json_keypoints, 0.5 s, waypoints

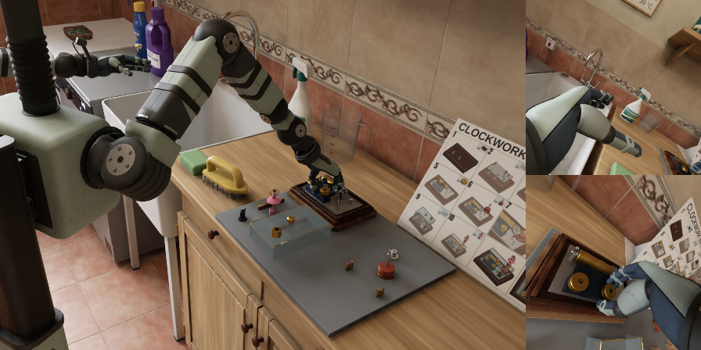R 525 -405 70, 0 1 -100, 58 -82 -1, 29, tips 13 19 104, 20 60 105, 5 61 105, -8 34 55. L 534 202 270, 19 -97 -15, -98 -19 0, 81, tips 13 10 103, 18 -89 104, 3 -89 105, -11 -90 102. Base. Camera -514 -808 761, 75 42 -51, 50 -86 3
{"right": {"points": [524.9, -405.8, 189.7, 510.4, -384.9, 69.9, 539.0, -425.2, 69.6], "thumb": [12.5, 18.5, 104.2], "index": [19.7, 60.3, 105.0], "middle": [5.5, 60.7, 105.2], "ring": [-8.1, 33.7, 55.0]}, "left": {"points": [511.9, 318.8, 288.1, 485.0, 192.7, 270.7, 583.8, 211.9, 270.2], "thumb": [12.6, 10.3, 103.3], "index": [17.8, -89.0, 104.3], "middle": [3.3, -89.5, 105.3], "ring": [-10.6, -90.1, 102.1]}, "base": [0.0, 0.0, 0.000]}

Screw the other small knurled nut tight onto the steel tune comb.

{"right": {"points": [525.0, -407.4, 190.6, 499.9, -408.5, 70.7, 549.2, -404.8, 70.5], "thumb": [12.6, 18.3, 104.2], "index": [19.7, 60.4, 105.0], "middle": [5.5, 60.8, 104.5], "ring": [-8.1, 33.7, 55.2]}, "left": {"points": [511.4, 318.1, 288.6, 484.6, 192.0, 271.1, 583.3, 211.2, 270.5]}, "base": [0.1, -0.1, 0.000]}
